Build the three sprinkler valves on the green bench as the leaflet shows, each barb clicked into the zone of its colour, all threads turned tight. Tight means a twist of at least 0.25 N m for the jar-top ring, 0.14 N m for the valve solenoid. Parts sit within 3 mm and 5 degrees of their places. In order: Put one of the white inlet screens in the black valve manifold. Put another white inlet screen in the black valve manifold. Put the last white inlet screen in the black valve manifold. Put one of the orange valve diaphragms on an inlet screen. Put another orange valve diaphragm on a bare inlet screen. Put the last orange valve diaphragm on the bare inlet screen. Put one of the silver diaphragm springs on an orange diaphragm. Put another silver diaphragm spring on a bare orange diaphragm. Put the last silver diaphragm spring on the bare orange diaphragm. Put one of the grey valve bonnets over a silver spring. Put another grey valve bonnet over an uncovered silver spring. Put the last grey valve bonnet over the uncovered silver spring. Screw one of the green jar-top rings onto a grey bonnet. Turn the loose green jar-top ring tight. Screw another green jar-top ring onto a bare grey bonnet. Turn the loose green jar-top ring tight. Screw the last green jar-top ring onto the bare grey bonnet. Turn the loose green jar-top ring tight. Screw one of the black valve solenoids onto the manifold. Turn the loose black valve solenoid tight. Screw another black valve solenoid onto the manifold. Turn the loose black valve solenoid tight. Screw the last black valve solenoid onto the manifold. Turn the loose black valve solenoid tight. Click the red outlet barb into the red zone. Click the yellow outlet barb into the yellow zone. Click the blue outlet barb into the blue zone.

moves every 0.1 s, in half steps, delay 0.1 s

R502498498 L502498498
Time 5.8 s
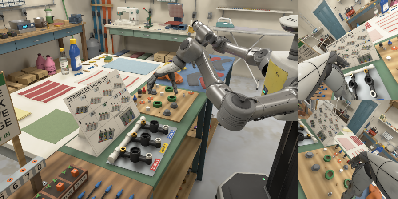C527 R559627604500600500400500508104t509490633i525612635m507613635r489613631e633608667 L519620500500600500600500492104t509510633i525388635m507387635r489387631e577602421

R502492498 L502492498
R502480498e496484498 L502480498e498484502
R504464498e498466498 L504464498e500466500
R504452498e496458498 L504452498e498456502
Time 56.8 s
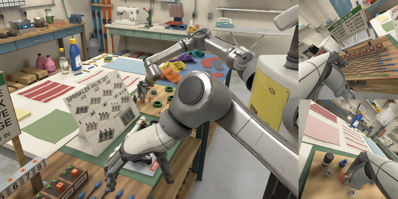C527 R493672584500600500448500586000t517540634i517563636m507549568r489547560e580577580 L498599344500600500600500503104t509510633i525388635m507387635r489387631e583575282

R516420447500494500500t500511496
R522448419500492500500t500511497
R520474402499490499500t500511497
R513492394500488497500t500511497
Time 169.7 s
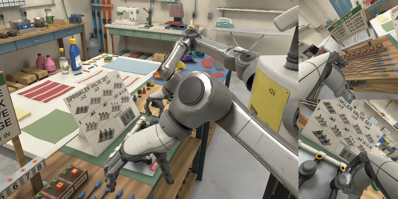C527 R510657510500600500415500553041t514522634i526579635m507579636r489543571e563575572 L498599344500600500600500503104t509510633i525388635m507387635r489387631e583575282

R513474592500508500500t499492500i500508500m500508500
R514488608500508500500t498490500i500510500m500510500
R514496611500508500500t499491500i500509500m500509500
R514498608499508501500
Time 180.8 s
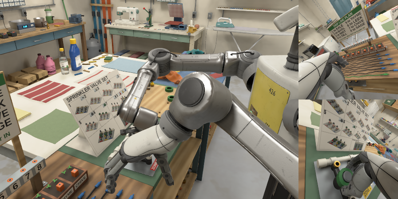C527 R488667453499600500483500599049t513517634i526583636m508583635r489547560e516586504 L498600343500600500600500503104t509510633i525388635m507387635r489387631e583575282

R503500500499604499500t501533492e497498465
R503500500499604499500t501533492
R503500500499604499500t501533492
R503500500497604500500t501533492i498484497
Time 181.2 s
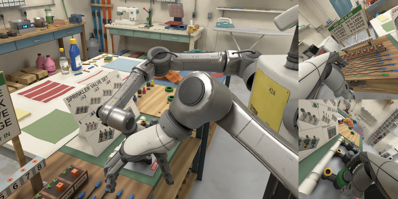C527 R488667453499600501559500581049t513517634i526583636m508583635r489547560e515584496 L498599343500600500600500503104t509510633i525388635m507387635r489387631e583574282

R503500500497604500500t501533492
R503500500499602501500t501533492m499485496
R503500500499602501500t501533492
R501500501497604500500t501533491
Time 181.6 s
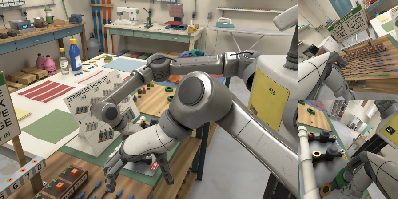C527 R488667453500600501599500515049t513517634i527583635m508582635r489547560e516593505 L498599344500600500600500503104t509510633i525388635m507387635r489387631e584574282

R501500501497604500500t501533491
R503500503497604503500t501533492
R503500503497604503500t502533492
R503500503496604501500t502534492
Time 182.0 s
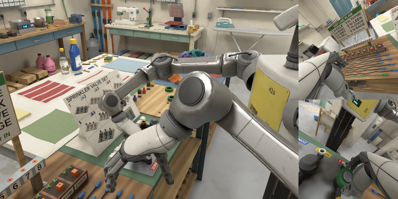C527 R488667453500600502580501440049t513516634i526582635m508582635r489547560e521597523 L498599344500600500600500503104t509510633i525388635m507387635r489387631e584574282

R501500504499604501500t502534491m499486496
R501500504499604501500t502534491i498486497
R503500503497580503500t500517497i499493499m500493498
R504500502497538503500t500499500i500499500m501500500
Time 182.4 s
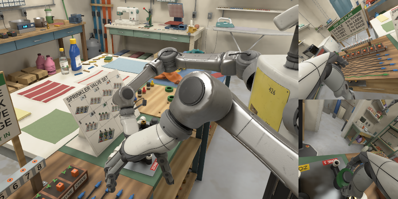C527 R487667453501600502514502401049t513517634i526582635m507582635r489547560e530594541 L498599344500600500600500503104t509510633i525388635m507387635r489387631e584575282

R503498500499510501500i501500500
Ri500501500m500501500
R504500502499476501500t500501500i500501500
R504500502500432500500t500500499i499502500m500501500
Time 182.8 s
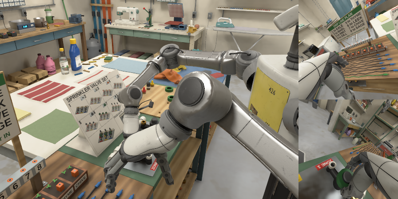C527 R487667453501600500496500400053t513514634i527583635m508583635r489547560e532592544 L498599343500600500600500503104t509510633i525388635m507387635r489387631e583575282

R501500501500404500500t499496500i500505500m500505500
R501498499500394500500t499494500i499508500m500508500r500498505
R503498497501392501500t499496500i500505500m500508500r500497507
R504496499501392501500t500499500m500503500r500497507
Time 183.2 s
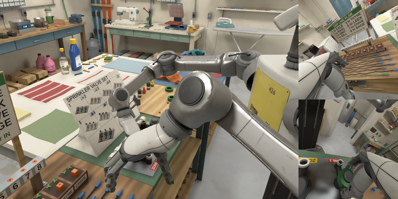C527 R488667453500600500557500417061t512511634i526589635m507588635r489546561e526598533 L498599344500600500600500503104t509510633i525388635m507387635r489387631e583575282

R504496502503392500500t500502500r500499506
R504496502503394500500r500500504
R503496500503394500500m499499500
R501498501504392502500
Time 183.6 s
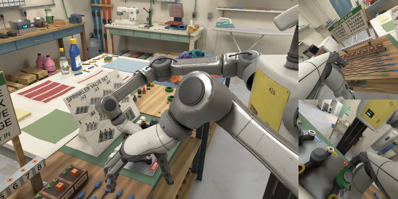C527 R488667453500600499599500485064t512510634i526591635m507591635r489543570e518596512 L498599343500600500600500503104t509510633i525388635m507387635r489387631e583575282

R501498501503392503500i499500500r500500501
R503496503501394501500e488442437
R501496504504394502500
R503494503503392503500
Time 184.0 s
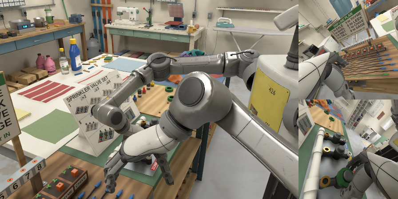C527 R488667453500600498579501561064t512511634i525591635m506591635r489544571e515588499 L498599343500600500600500503104t509510633i525388635m507387635r489387631e583574282

R503496503501392501500
R500496503501394501500
R500496503501394501500
R500498503501394501500
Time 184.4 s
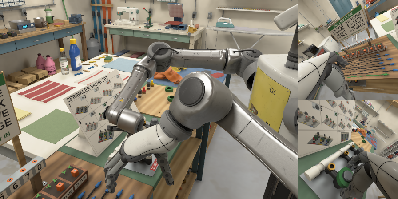C527 R488667453500600499509501600064t512511634i525591635m506591635r489544571e515576496 L498599343500600500600500503104t509510633i525388635m507387635r489387631e583574282

R501498501500394500500e509466536
R501496501500394500500
R500496503499394501500
R501496501499394501500
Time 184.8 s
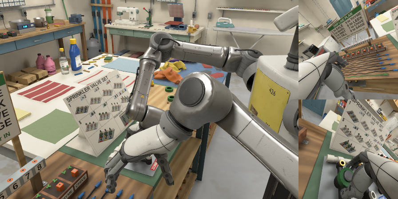C527 R488667453501600500434500575064t512511634i525591635m506591635r489544571e517567503 L498600343500600500600500503104t509510633i525388635m507387635r489387631e583575282

R504498502499396501500t501503500i500496500m500497500
R503496503499394501500t501505500i500495500m500495500e528472570
R503498503497394500500i500495500
R503498503497394500500t501504500i500495500m500495500e530468555
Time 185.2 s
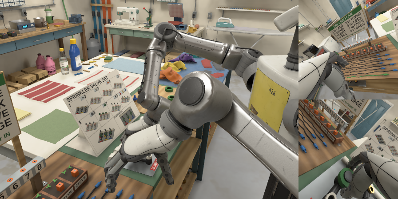C527 R488667453500600501400500503059t512513634i525588635m506588635r489544571e522560518 L498599343500600500600500503104t509510633i525388635m506387635r489387631e583575282

R501496504497420500500t501504500i501500500m501500500
R501494501497462500500i500501500
Rt500499500i500499500m500499500
Rt501511499i499493500m500493499r500500498
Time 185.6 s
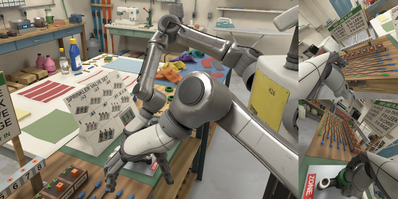C527 R488667453500600501415501448054t513517634i526587635m507587635r489544571e526554524 L498599344500600500600500503104t509510633i525388635m507387635r489387631e583575282

Rt502523496i499487499m499487497r500500497
R501500501499524499500t503532492i499484497m500484495r500500497
R501500501500568500500t503531492r500500497
R501498501500598500500t503533492i499484497m500484496r500500497e473540460
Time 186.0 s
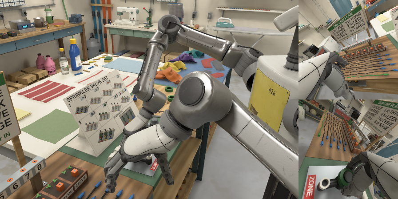C527 R488667453501600500411501454050t513518634i526584636m507584635r489544569e526555525 L498599343500600500600500503104t509510633i525388635m506387635r489387631e583575282

R503498500500606500500t503532492r500500497
R503498500501608501500t503532492i498483497m499483496r500500497
R501500501501608501500t503532492r500501497
R501498501501606501500t503532492r500501497
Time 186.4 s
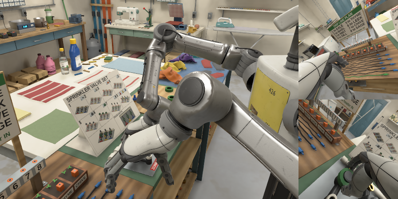C527 R488667453501600499404501529050t513518634i527584635m507585635r489544565e520563514 L498599343500600500600500503104t509510633i525388635m507387635r489387631e583575282

R503498503503606500500t503532492m499484496r500501497e481540433
R504500502503608500500t503532492
R504500502501608499500t503532492r500501498
R504498502500606500500t503532492
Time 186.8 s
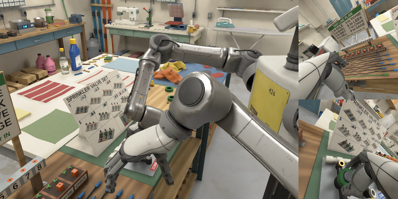C527 R488667453500600500456500590050t513518634i526584635m507584635r489545562e516572501 L498600343500600500600500503104t509510633i525388635m507387635r489387631e583575282

R504500502500604500500t503532492r500502499
R504500502500604500500t503532492e497534473
R504498502500604500500t503532492
R504498502500606500500t503532492
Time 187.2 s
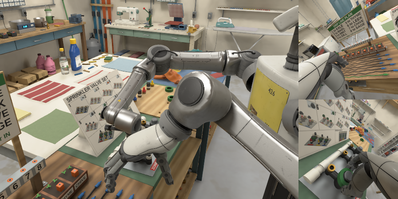C527 R488667453500600500535500594049t513518634i527584635m507584635r489547560e515581495 L498599344500600500600500503104t509510633i525388635m507387635r489387631e583575282

R504500502500606500500t503532491
R504500502499604501500t504532491
R504500502499604501500t504532492e510534551
R504500502497606500500t504532492
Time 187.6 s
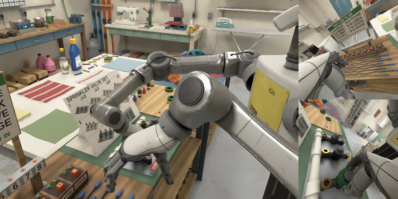C527 R488667453499600501592500539050t513518634i526584635m507584635r489547560e515590501 L498599344500600500600500503104t509510633i525388635m507387635r489387631e583575282

R504498502497606500500t504533492
R504500502497606500500t504533492
R504500502499606501500t504533492
R504500502499606501500t504533492i498485497
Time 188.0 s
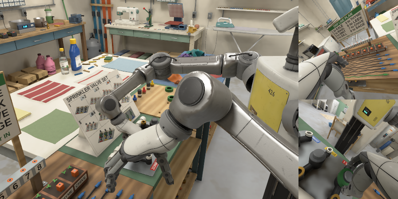C527 R488667453500600501592500460050t513518634i526583635m507584635r489547560e519595518 L498599344500600500600500503104t509510633i525388635m507387635r489387631e583575282

R503500500496604501500t504533492
R503500500497606503500t504533492
R503500500497606503500t504533492
R503498500497582503500t502517497i499492499m500492498
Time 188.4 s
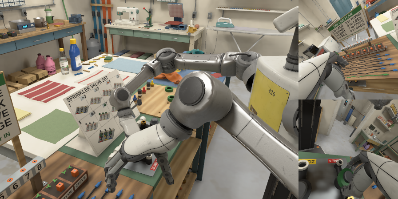C527 R488667453501600502534501406050t513517634i526583635m507584635r489547560e528594538 L498599344500600500600500503104t509510633i525388635m507387635r489387631e583575282

R503498500497540503500t500499500i500500501m500499500
Ri500501500m500501500
hold
R503498503499476501500t500501500i500501500m500501500
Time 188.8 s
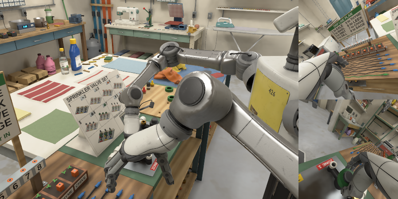C527 R488667453500600501496501400053t513515634i526584636m507584635r489547560e532589544 L498599343500600500600500503104t509510633i525388635m506387635r489387631e583575282

R503500503500432500500t500500499i500501500m500501500
R501500501500402500500t499496500i500505500m500505500
R501500499500394500500t499494500i500507500m500507500r500498505
R501498499500392500500i500505500
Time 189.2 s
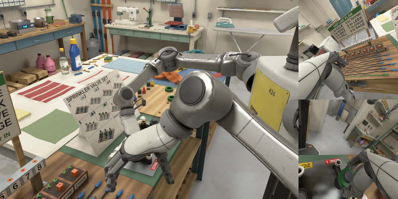C527 R488667453500600500539500408056t513514634i526587635m507587635r489547560e528595538 L498599344500600500600500503104t509510633i525388635m507387635r489387631e583575282

R501496499503392500500t500499500i499501500m500502500r500499506
R503496500504392502500m500499500r500499506
R503498500503392500500r500499505
R503498500503392500500r500499504
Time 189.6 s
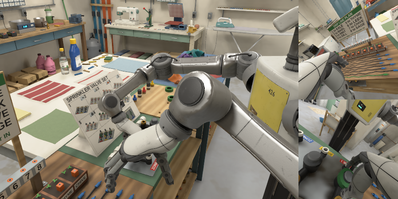C527 R488668453500600499594500465065t512510634i526591636m507592635r489545567e519596517 L498599343500600500600500503104t509510633i525388635m507387635r489387631e583575282

R503498500504392502500r500499502
R501496501503392503500
R501496501503392503500
R501496501503392503500
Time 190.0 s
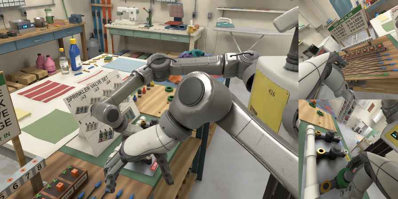C527 R488668453500600498589501545064t512511634i525591636m506591635r489543571e515591501 L498599343500600500600500503104t509510633i525388635m507387635r489387631e583575282

R501496501504392502500
R500496503504394502500e499448479
R500498503501392501500
R503498503501392501500
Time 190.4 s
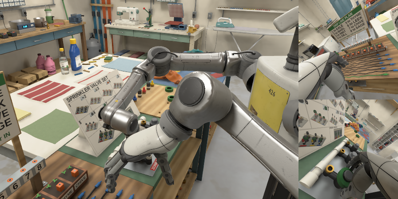C527 R488668453500600500528500596064t512511634i525591636m506591635r489543571e515581496 L498599343500600500600500503104t509510633i525388635m507387635r489387631e583575282

R503498503501392501500
R500496503499394501500
R501496501499394501500
R503496503500394500500
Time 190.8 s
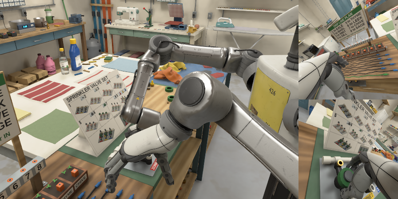C527 R488668453500600500440501580064t512511634i525591636m506591635r489543571e517567503 L498599343500600500600500503104t509510633i525388635m507387635r489387631e583575282

R503496503500394500500
R503498503499394501500t501504500i500497500m500496500e525464567
R503496503497394500500t501505500i500495500m500495500
R503496503497394500500t501505500m500495500
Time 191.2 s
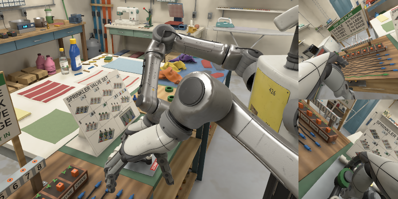C527 R488668453500600501402500521063t512511634i525590636m506591635r489543571e520561513 L498599343500600500600500503104t509510633i525388635m507387635r489387631e583575282

R503496503497394500500t501504500i500495500m500495500e527466549
R501498504497418500500t501504500i500495500m500495500
R500496503496462501500t501504500i500499500m501500500
Rt500505500i500498500m500497499
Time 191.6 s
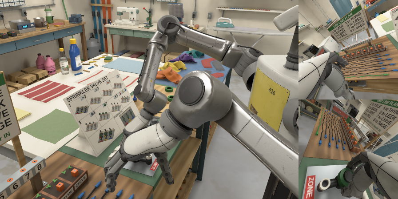C527 R488668453500600502414501449053t513516634i525586636m506585636r489543571e526554523 L498599344500600500600500503104t509510633i525388635m507387635r489387631e583575282

Rt501518498i499492499m500492498r500500498
Rt502529494i499486498m500486496r500500497
R503498500500524500500t503531492i499484497m500485496r500500497
R503498500500568500500t503532492i499483497m500483496r500500497e485532487
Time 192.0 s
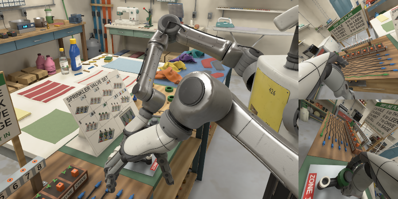C527 R488667453500600500416500446051t513518634i525585636m507585635r489543569e526554524 L498599344500600500600500503104t509510633i525388635m507387635r489387631e583575282

R503498500500598500500t503532492i498483497r500500497
R501498499500606500500t503532492r500500497
R501498499500608500500t503532492m499483495r500500497e468534426
R503498500501608501500t503532491r500501497
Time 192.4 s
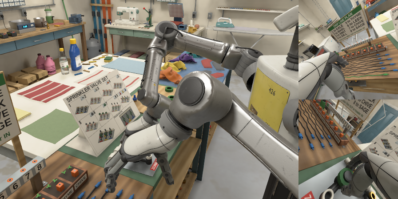C527 R488667453501600500400501507050t513518634i526584636m507584635r489543566e522561518 L498599343500600500600500503104t509510633i525388635m507387635r489387631e583575282

R503498500501608501500t503532491r500501497
R501498501500608500500t503532492
R501498501501608499500t503532492r500501498
R503498500501608499500t503532492
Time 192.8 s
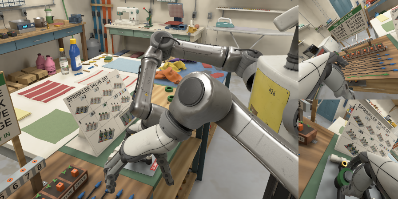C527 R488668453500600499437501577049t513518634i526584635m506584635r489544562e517569504 L498599343500600500600500503104t509510633i525388635m507387635r489387631e583575282

R504498502500608500500t503532492r500501499
R504498502500608500500t503532492r500502499
R504498502501606499500t503532492e497534473 Le496502501
R504498502500604500500t503532492
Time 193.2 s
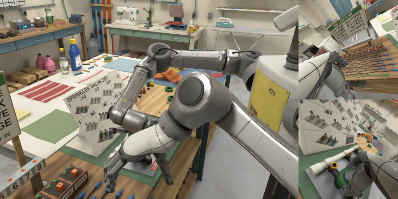C527 R488668453500600499515501599049t513518634i526584635m507584635r489546561e515580497 L498599343500600500600500503104t509510633i525388635m507387635r489387631e583575282

R504498502500604500500t503532492e500540503
R504498502500606500500t503532492
R504498502499606501500t503533492
R504498502499606501500t503532492
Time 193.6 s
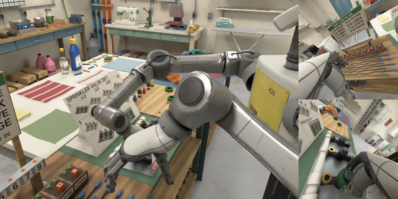C527 R488668453500600501582500557049t513518634i526584636m507584635r489547560e515587498 L498599343500600500600500503104t509510633i525388635m507387635r489387631e584574282

R504498502497604500500t503533492
R504498502497606500500t503533492m500484496
R504498502497606500500t503533491
R504498502497606500500t503533491
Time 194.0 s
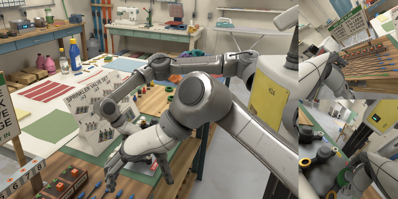C527 R488668453500600501598501480049t513518634i526584635m507583635r489547560e518594512 L498599344500600500600500503104t509510633i525388635m507387635r489387631e584574282

R504498502499606501500t503533491m499485496
R504498502499606501500t503533491
R504498502497606503500t503533491
R504498502497606503500t503533491
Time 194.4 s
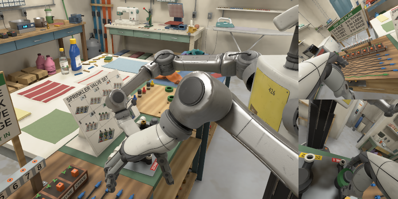C527 R488668453501600502552501415049t513518634i526584635m507583635r489547560e525595533 L498599344500600500600500503104t509510633i525388635m507387635r489387631e584574282

R504498502496582501500t501517497i499492499m500492498
R503498500497540503500t500499500i500499500m500499500
Ri500501500m500501500
hold
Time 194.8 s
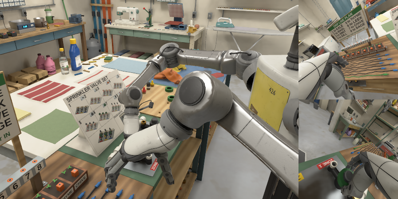C527 R488668453501600501496501400051t513517634i526584636m506584635r489547560e532590544 L498599344500600500600500503104t509510633i525388635m507387635r489387631e584574282

R504498502499474501500t500501500i500501500m500501500
R503498503500432500500t500500499i500501500m500501500
R501500501500402500500t499496500i500505500m500505500
R501500499500392500500t499493500i500507500m501507500r500498505
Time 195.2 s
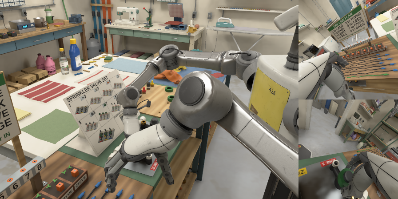C527 R488668453500600500529500404055t513515634i526586636m506586636r489547560e528595537 L498599344500600500600500503104t509510633i525388635m507387635r489387631e584574282

R501498499500390500500t499495500
R501496499501390501500t500499500i500502500m500502500r500499506
R503498500503392500500i500499500m500499500r500499506
R503498500504392502500r500499505
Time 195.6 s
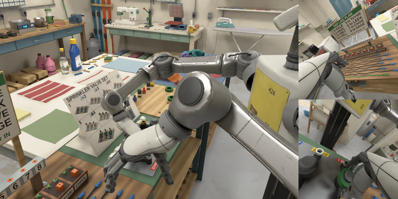C527 R488668453500600498585499448066t512510634i526592636m507593636r489545565e521597522 L498599344500600500600500503104t509510633i525388635m507387635r489387631e583574282

R503496500504392502500r500498504
R503496500504390502500r500499502
R501498501504390502500
R501498501504392502500
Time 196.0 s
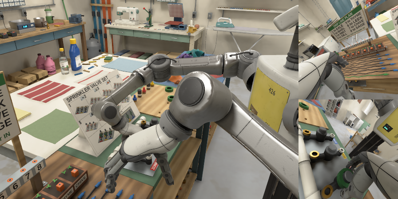C527 R488668453500600498596500527064t512511634i526591636m507591636r489543571e516593504 L498599343500600500600500503104t509510633i525388635m507387635r489387631e584574282

R501496501501392501500
R503496503501392501500e498450474
R501498504503392503500
R500496503503392503500
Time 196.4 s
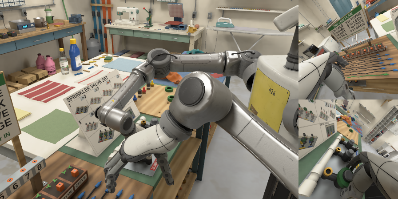C527 R488668453500600499546501589064t512511634i526591636m507591636r489543571e515583496 L498599343500600500600500503104t509510633i525388635m507387635r489387631e583575282

R501494501501392501500
R503496503501392501500
R501498504501392501500
R503498503500394500500
